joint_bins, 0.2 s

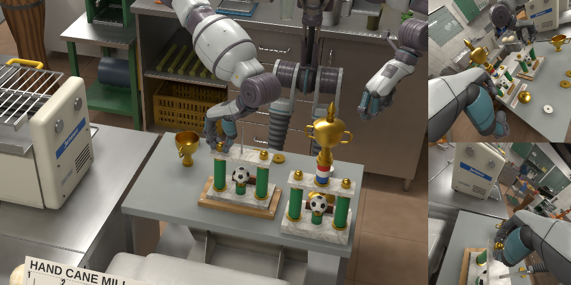R joints 115 20 -119 79 102 -106 170, 717 -143 194, 0 0 -100, -45 -89 0, 15, tips 22 41 153, 34 77 154, 9 76 154. L joints 77 72 -57 124 77 -68 21, 579 272 283, -1 0 -100, -86 51 1, 29, tips 24 -24 133, 24 -92 135, 9 -54 93. Torso joints 552. Base. Camera 2156 237 1273, -78 -22 -58, -27 96 0

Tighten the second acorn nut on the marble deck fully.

127 127 129 127 130 127 132 0 128 129 128 128 128 128 128 128 128 128 129 128 128 129 129 127 64 128 128 128 128 128 128 128 128 128 128 128 128 128
